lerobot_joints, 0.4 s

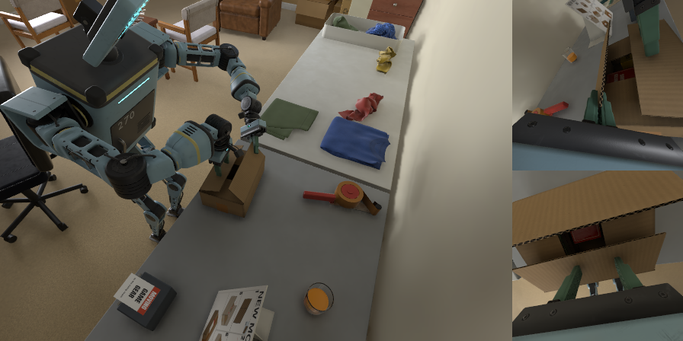R joints 112 16 -94 90 89 -85 73, 493 -30 140, 0 1 -100, 1 -100 -1, 60. L joints 96 47 -92 97 118 -17 -93, 582 94 145, 40 -81 -42, -74 -2 -67, 3. Torso joints 443. Base. Camera 820 -583 905, -20 60 -78, 93 35 3
{"right_j1.pos": 111.5, "right_j2.pos": 16.5, "right_j3.pos": -94.1, "right_j4.pos": 90.3, "right_j5.pos": 89.4, "right_j6.pos": -85.2, "right_j7.pos": 73.2, "right_grip.pos": 55, "left_j1.pos": 95.8, "left_j2.pos": 47.5, "left_j3.pos": -92.0, "left_j4.pos": 97.0, "left_j5.pos": 118.4, "left_j6.pos": -16.9, "left_j7.pos": -93.1, "left_grip.pos": 2, "t1.pos": 442.9, "forward.pos": 0.0, "left.pos": 0.0, "turn_left.pos": 0.0}

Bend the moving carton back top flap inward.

{"right_j1.pos": 116.2, "right_j2.pos": 18.4, "right_j3.pos": -92.3, "right_j4.pos": 98.8, "right_j5.pos": 93.1, "right_j6.pos": -87.8, "right_j7.pos": 79.8, "right_grip.pos": 55, "left_j1.pos": 96.5, "left_j2.pos": 47.6, "left_j3.pos": -90.1, "left_j4.pos": 95.6, "left_j5.pos": 122.2, "left_j6.pos": -23.5, "left_j7.pos": -92.0, "left_grip.pos": 40, "t1.pos": 442.1, "forward.pos": 0.1, "left.pos": 0.0, "turn_left.pos": 0.0}
